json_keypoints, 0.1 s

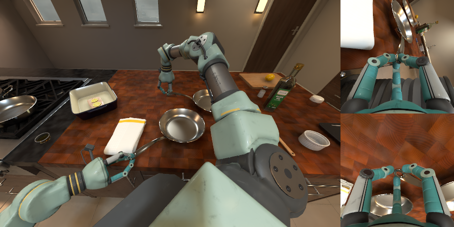R 587 -493 81, 0 0 -100, -70 -72 0, 22, tips 0 -17 145, 18 11 146, -16 8 145. L 346 -94 75, -5 -95 -31, -2 -31 95, 1, tips 0 9 145, 7 -6 145, -4 -5 145. Camera 88 -59 509, 54 -50 -68, -68 -73 0
{"right": {"points": [586.4, -492.2, 201.2, 601.2, -477.7, 81.2, 572.2, -507.5, 81.3], "thumb": [0.0, -16.9, 144.7], "index": [18.1, 10.5, 145.5], "middle": [-16.4, 8.5, 145.5]}, "left": {"points": [351.7, 20.0, 112.8, 345.7, -97.1, 85.0, 346.0, -90.5, 65.1], "thumb": [0.0, 9.4, 144.9], "index": [6.9, -6.0, 145.5], "middle": [-4.4, -5.5, 145.3]}}

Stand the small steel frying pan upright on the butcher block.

{"right": {"points": [588.3, -490.9, 202.4, 597.5, -481.0, 82.4, 579.5, -501.3, 82.4], "thumb": [0.0, -13.5, 143.1], "index": [8.4, 5.7, 140.9], "middle": [-6.0, 4.8, 140.9]}, "left": {"points": [351.7, 20.9, 113.6, 345.4, -100.2, 97.7, 346.3, -85.3, 53.2], "thumb": [0.0, 24.4, 145.9], "index": [20.9, -12.0, 146.5], "middle": [-21.4, -12.5, 146.3]}}
